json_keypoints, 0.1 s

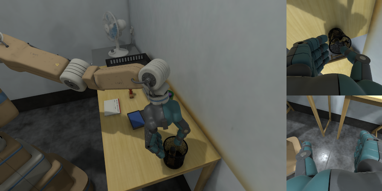R 613 -327 -18, 38 65 -66, 88 -48 3, 156, tips 0 -96 181, 43 93 184, 14 93 184, -14 93 184, -43 93 184. L 775 323 127, 24 -7 -97, 84 52 17, 40, tips 0 35 180, 43 -31 184, 14 -31 184, -14 -31 184, -43 -31 184. Camera 872 -4 614, -39 67 -63, 88 48 -4
{"right": {"points": [567.9, -404.9, 61.4, 535.6, -284.5, -20.1, 690.4, -369.0, -15.3], "thumb": [0.0, -95.8, 180.6], "index": [42.7, 92.9, 183.7], "middle": [14.2, 92.9, 183.7], "ring": [-14.2, 92.9, 183.7], "little": [-42.7, 92.9, 183.7]}, "left": {"points": [746.4, 331.1, 243.0, 800.3, 338.9, 131.8, 749.8, 307.6, 121.5], "thumb": [0.0, 34.7, 180.3], "index": [42.7, -31.5, 183.9], "middle": [14.2, -31.5, 183.9], "ring": [-14.2, -31.5, 183.9], "little": [-42.7, -31.5, 183.9]}}

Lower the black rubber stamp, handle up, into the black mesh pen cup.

{"right": {"points": [567.8, -404.9, 61.2, 535.7, -284.6, -20.5, 690.5, -369.2, -15.3]}, "left": {"points": [742.4, 329.0, 278.0, 798.0, 338.0, 167.8, 747.6, 306.8, 156.4], "thumb": [0.0, 35.0, 180.1], "index": [42.7, -31.4, 183.8], "middle": [14.2, -31.6, 183.9], "ring": [-14.2, -31.8, 183.9], "little": [-42.7, -31.4, 183.8]}}
